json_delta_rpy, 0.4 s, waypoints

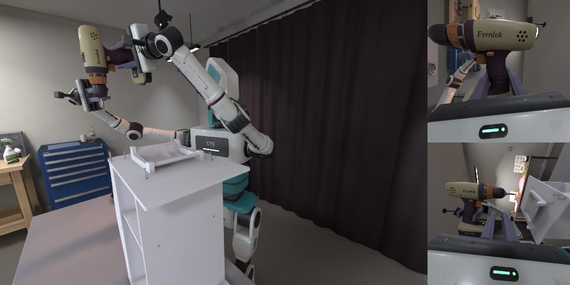R 519 -216 750, 0 100 0, -10 0 -100, 18. L 487 -142 870, 0 -100 0, 20 0 98, 47. Base. Camera 864 513 703, -80 -55 -22, -56 83 -3

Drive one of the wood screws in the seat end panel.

{"right": {"position": {"x": -2.0, "y": -0.6, "z": 0.9}, "rotation": {"roll": 0.0, "pitch": -0.1, "yaw": -0.1}}, "left": {"position": {"x": -3.1, "y": -1.5, "z": 3.0}, "rotation": {"roll": -0.1, "pitch": -0.5, "yaw": -0.1}, "grip": 0.29}, "base": {"forward": 12.1, "left": 0.6, "turn_left": 5.9}}
